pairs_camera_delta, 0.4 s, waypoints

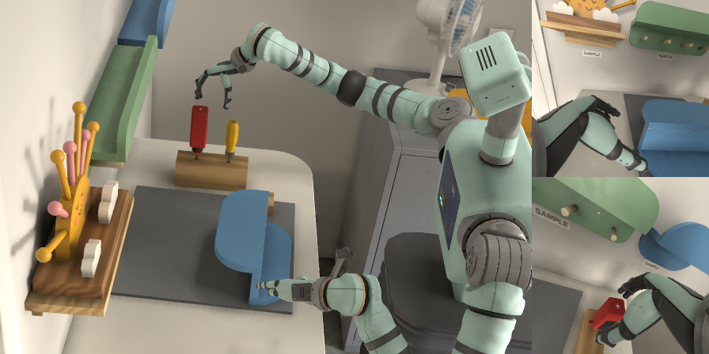R -132 -191 1822, -21 89 41, -88 -35 32, 66, tips 13 0 105, 18 78 106, 3 79 106. L 30 218 1505, -26 5 97, 96 -6 26, 53, tips 13 5 105, 13 -83 106, 5 -37 63. Base. Camera 1174, 11 -81 -57

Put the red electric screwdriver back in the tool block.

R: position x=+33 y=+13 z=-23 rotation rx=-0.2 ry=+0.1 rz=-0.4 grip=+1 thumb thumb_x=+0 thumb_y=+0 thumb_z=+0 index index_x=+0 index_y=+0 index_z=+0 middle middle_x=+0 middle_y=+0 middle_z=+0 | L: position x=+0 y=+0 z=+0 grip=-1 thumb thumb_x=+0 thumb_y=-1 thumb_z=+0 index index_x=+0 index_y=-1 index_z=-1 middle middle_x=+0 middle_y=+0 middle_z=+0 | base forward=+0 left=+0 turn_left=+0.0
